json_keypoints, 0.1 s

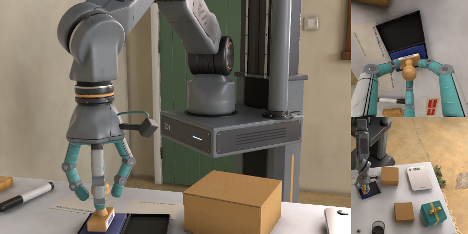R 553 412 69, 0 0 -100, 98 19 0, 43, tips 0 -30 146, 25 15 146, -25 15 146. Camera 744 1018 312, -47 -86 -19, -87 48 -1
{"arm": {"points": [552.9, 411.9, 188.9, 521.7, 405.9, 69.0, 583.3, 418.2, 68.8], "thumb": [0.0, -29.6, 146.5], "index": [25.2, 15.0, 146.4], "middle": [-25.4, 14.8, 146.5]}}

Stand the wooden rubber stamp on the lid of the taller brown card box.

{"arm": {"points": [553.0, 411.9, 215.6, 521.8, 406.0, 95.7, 583.4, 418.2, 95.5], "thumb": [0.0, -29.7, 146.5], "index": [25.5, 15.0, 146.3], "middle": [-25.7, 14.9, 146.4]}}
